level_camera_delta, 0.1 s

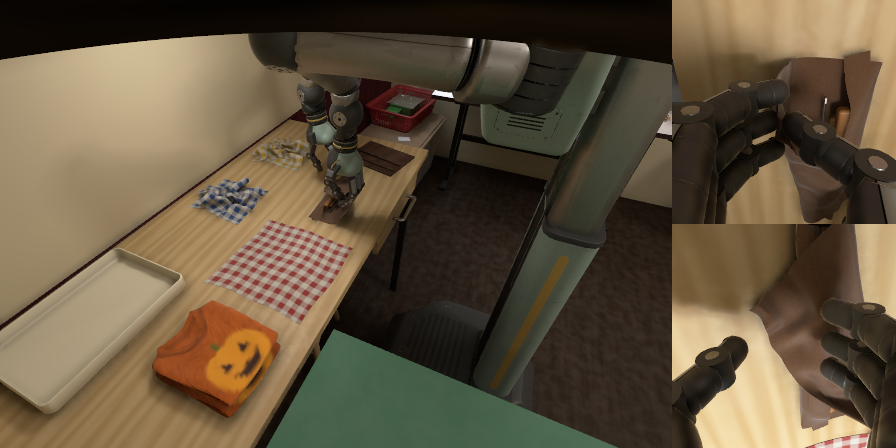R -18 602 995, 21 97 -9, 87 -23 -44, 49, tips 0 -34 145, 23 33 146, 0 33 147, -23 32 147. L 22 580 809, -1 100 1, -89 -1 46, 1, tips 0 8 142, 23 -6 144, 0 -10 146, -23 -5 144. Base. Camera 1446, 0 64 77, 100 -1 0

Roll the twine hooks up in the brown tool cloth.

R504496499500500501501t500500500i500500500m500501500r500500500 L508508495500500500499t500495498i500500500m500505498r500500500 B500500500
